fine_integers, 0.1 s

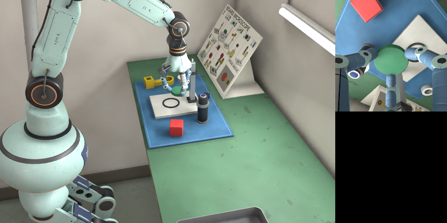R 434 -7 147, 1 0 -100, -13 99 0, 50, tips 0 -32 146, 29 16 146, -29 17 146. Base. Camera 160 -1113 852, 16 80 -58, 97 -22 -3
43358,-719,14651,-2016,31280,-50,5006,0,-3246,14576,2865,1647,14577,-2918,1662,14587,0,0,0

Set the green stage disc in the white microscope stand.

42381,4013,12943,-2025,31328,52,3509,0,-1960,14175,1178,706,13934,-1222,672,13985,2,-3,0
